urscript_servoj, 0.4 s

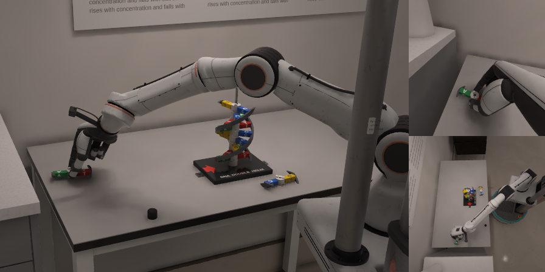R joints -56 64 54 -43 28 80, 580 737 29, -5 42 -91, 99 11 0, 10, tips 22 43 176, 22 87 178, 10 62 97, -14 57 86, -30 57 77. Torso joints 492. Camera -1015 623 794, 91 -16 -38, -16 -99 3
servoj([-0.9771, 1.1231, 0.9440, -0.7549, 0.4832, 1.3887])
rq_move(237)
set_thumb([0.022, 0.043, 0.176])
set_index([0.022, 0.087, 0.178])
set_middle([0.010, 0.062, 0.097])
set_ring([-0.014, 0.057, 0.086])
set_little([-0.030, 0.057, 0.077])
set_torso([0.492])

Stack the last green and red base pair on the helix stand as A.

servoj([-0.9495, 0.9099, 1.1866, -0.8052, 0.4609, 1.4623])
rq_move(255)
set_thumb([0.022, 0.059, 0.172])
set_index([0.024, 0.071, 0.173])
set_middle([0.010, 0.062, 0.091])
set_ring([-0.015, 0.058, 0.082])
set_little([-0.030, 0.059, 0.073])
